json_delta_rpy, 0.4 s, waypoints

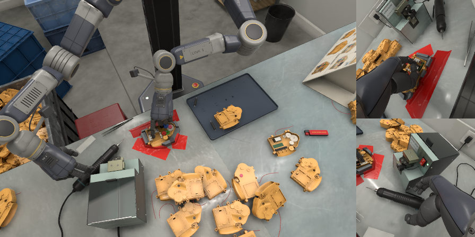R 562 -435 82, -23 20 -95, 85 51 -10, 60, tips 15 10 124, 23 84 125, 6 85 125, -10 40 66, -21 39 60. L 461 -156 24, 0 0 -100, -91 41 0, 0, tips 33 -79 94, 29 -110 121, 5 -40 64, -10 -37 59, -22 -38 54. Base. Camera 883 -178 738, -50 11 -86, 28 96 -4

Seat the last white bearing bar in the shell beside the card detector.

{"right": {"position": {"x": -0.1, "y": -0.1, "z": 0.1}, "thumb": {"thumb_x": 0.2, "thumb_y": 0.2, "thumb_z": 0.0}, "index": {"index_x": 0.5, "index_y": 0.8, "index_z": -0.3}, "middle": {"middle_x": 0.0, "middle_y": 0.2, "middle_z": 0.0}, "ring": {"ring_x": 0.0, "ring_y": 0.0, "ring_z": 0.1}, "little": {"little_x": 0.5, "little_y": 0.3, "little_z": -0.2}}, "left": {"position": {"x": 0.3, "y": -1.5, "z": 2.6}, "rotation": {"roll": 0.0, "pitch": 0.1, "yaw": 0.1}, "thumb": {"thumb_x": 0.0, "thumb_y": 0.1, "thumb_z": 0.0}, "index": {"index_x": 0.1, "index_y": -0.1, "index_z": 0.6}, "middle": {"middle_x": 0.0, "middle_y": 0.1, "middle_z": 0.3}, "ring": {"ring_x": 0.0, "ring_y": 0.0, "ring_z": 0.6}, "little": {"little_x": 0.2, "little_y": -0.1, "little_z": -0.1}}, "base": {"forward": -0.1, "left": 0.0, "turn_left": 0.0}}
